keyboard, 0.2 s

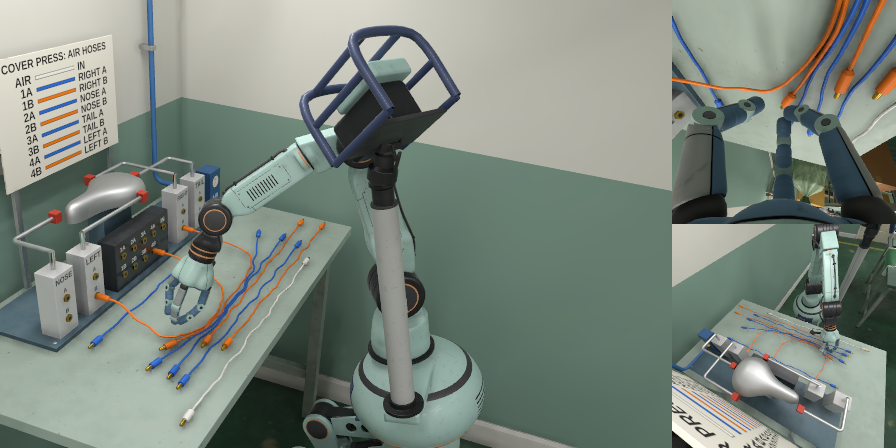R -276 851 1181, -30 93 -23, 71 6 -70, 18, tips 0 -34 146, 8 4 147, -8 4 147. Base. Camera 919, 4 44 90, 100 -10 0

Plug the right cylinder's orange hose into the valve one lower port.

> d2 f6 s19 q1 x1
